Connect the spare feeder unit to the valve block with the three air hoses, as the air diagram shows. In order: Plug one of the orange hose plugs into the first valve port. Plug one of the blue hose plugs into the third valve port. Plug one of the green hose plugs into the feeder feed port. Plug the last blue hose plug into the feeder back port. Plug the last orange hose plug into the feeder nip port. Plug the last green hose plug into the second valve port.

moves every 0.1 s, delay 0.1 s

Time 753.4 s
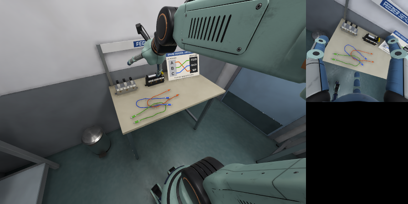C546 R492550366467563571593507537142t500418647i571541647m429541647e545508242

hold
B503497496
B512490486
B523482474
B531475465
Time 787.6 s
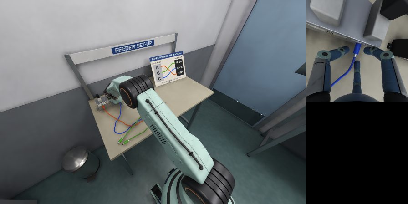C546 R425656406487587548591490541046t500468647i524515647m472516647e485559322

R507487490m502499500
R508487488502497498500
R507489488504492497500
R507489485506487496500
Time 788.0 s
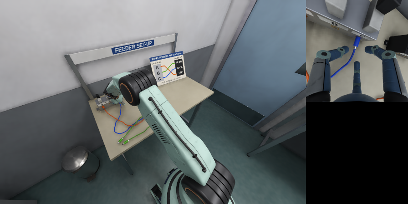C546 R428651402487586549589488544047t500469647i527515647m472516647e487552319

R509489481507484495500
R509490477506483495500
R509491476505482495500
R509493476504482496500
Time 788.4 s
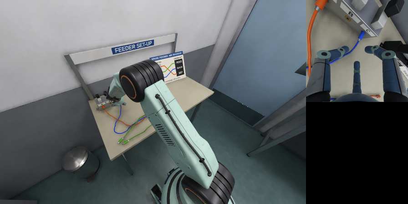C546 R432646393480582554574477563046t500469647i527515647m473515647e491542313

R509495476502482497500
R509496475501482497500
R509497474501482497500
R508498474500481497500
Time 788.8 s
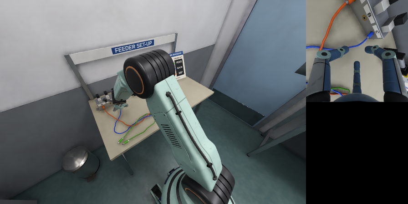C546 R435644382470581550554471579046t500469647i527515647m473515647e497533308

R509499473500481498500
R509500473500481498500
R509501473500481499500
R509502473500481499500
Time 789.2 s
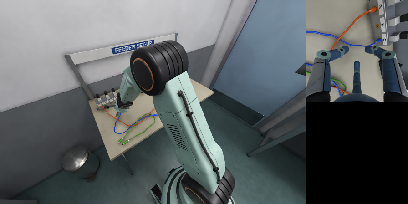C546 R438643371459582541528468591046t500469647i527516647m473515647e503527304

R508503472500481499500
R508504472500481500500
R508504472499481500500
R508504473498481499500
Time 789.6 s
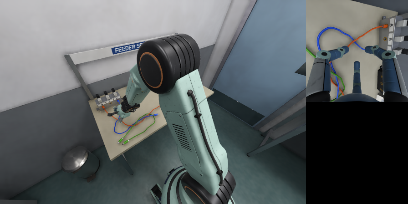C546 R442643358449581528500467594046t500469647i527516647m473515647e507524301

R507505474497481499500
R507506475496481499500
R507506476495482499500
R506506477495482498500
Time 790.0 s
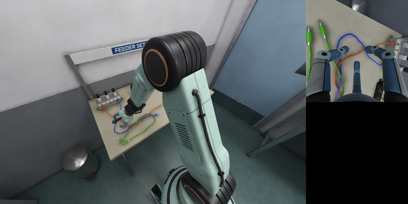C546 R445645346445583510473471592046t500469647i527516647m473515647e510522301

R505508478495482497500
R504509479495481497500
R504511481495481496500
R504513484495482495500
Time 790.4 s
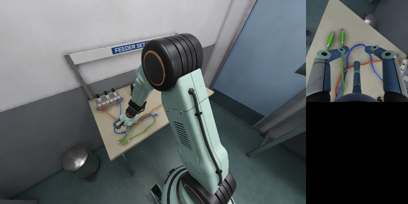C546 R447649336449585489447479582046t500469647i527516647m473515647e509524303

R502514486495483495500
R501514490496486496500
R500512495497489497500
R500507499498494498500
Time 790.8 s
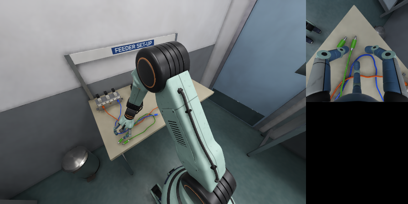C546 R448655330459587473428488568046t500469647i527516647m473515647e505529308

hold
hold
hold
R497503496t500505500i496497500m505498500
R494507492
